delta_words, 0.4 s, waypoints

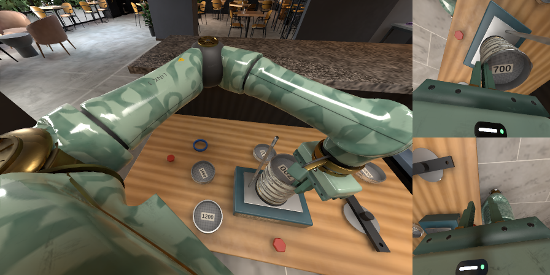R 455 405 -55, 1 100 0, 1 0 -100, 30. L 240 350 142, 1 100 0, -10 0 100, 4. Base. Camera 575, 0 74 67, 100 0 0

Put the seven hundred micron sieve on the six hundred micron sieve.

R right 0 L left 1 down 1 tipaway 0 open 14 B500500500
